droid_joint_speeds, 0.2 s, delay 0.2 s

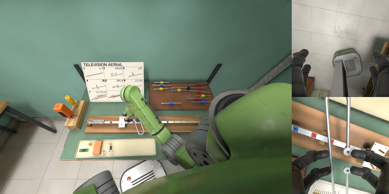R joints -17 -23 56 85 109 160 40, 408 -100 85, 1 -2 -100, 6 100 -1, 39, tips 19 -27 131, 18 28 131, -18 27 131, -18 -27 130. L joints 100 -37 88 62 62 -150 125, 19 541 135, 0 0 -100, 96 -28 0, 126, tips 18 74 147, 18 -74 147, -18 -74 147, -18 74 147. Torso joints 781. Base. Head -25 55. Camera 96 -29 757, 52 -24 -82, -42 -91 0

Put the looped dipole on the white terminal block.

[-0.21, 0.39, -0.53, 0.18, 0.03, -0.03, 0.72, 0.81, 0.000, 0.000, 0.000, 0.000, 0.000, 0.000, 0.000, 0.000, 0.000, 0.000, 0.000, 0.000, 0.00, -0.01, 0.01, 0.01, 0.00, 0.00, 0.00, 0.00, 0.000, 0.000, 0.000, 0.000, 0.000, 0.000, 0.000, 0.000, 0.000, 0.000, 0.000, 0.000, 0.000, 0.000, 0.000, 0.00, 0.00, 0.00]
